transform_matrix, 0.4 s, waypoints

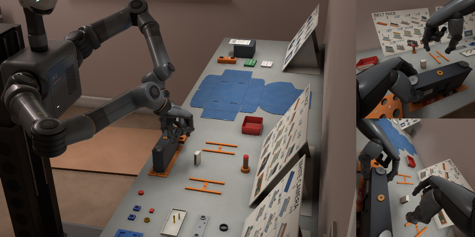R 582 -58 973, 15 -6 -99, 72 69 7, 32, tips 17 11 124, 26 75 125, 6 44 75, -13 40 66. L 516 49 918, -1 -50 -86, -100 3 -1, 34, tips 17 -19 123, 26 -70 124, 6 -69 124, -14 -43 56. Base. Camera 929 -1412 1789, -23 85 -47, 97 24 -3
right matrix: -0.677 0.720 0.151 0.582 0.720 0.691 -0.062 -0.058 -0.149 0.066 -0.987 0.973; gripper: 0.032; thumb: 0.017 0.011 0.124; index: 0.026 0.075 0.125; middle: 0.006 0.044 0.075; ring: -0.013 0.040 0.066
left matrix: -0.033 -0.999 -0.012 0.516 -0.863 0.034 -0.504 0.049 0.504 -0.006 -0.864 0.918; gripper: 0.034; thumb: 0.017 -0.019 0.123; index: 0.026 -0.070 0.124; middle: 0.006 -0.069 0.124; ring: -0.014 -0.043 0.056
base: 0.000 0.000 0.000

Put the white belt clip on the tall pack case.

right matrix: -0.813 0.531 0.238 0.620 0.533 0.844 -0.061 -0.034 -0.233 0.077 -0.969 0.963; gripper: 0.026; thumb: 0.016 0.017 0.123; index: 0.026 0.073 0.125; middle: 0.006 0.044 0.076; ring: -0.013 0.040 0.067
left matrix: -0.031 -0.999 -0.013 0.516 -0.863 0.033 -0.503 0.049 0.504 -0.004 -0.864 0.916; gripper: 0.019; thumb: 0.020 -0.051 0.113; index: 0.025 -0.055 0.120; middle: 0.006 -0.053 0.117; ring: -0.013 -0.043 0.057
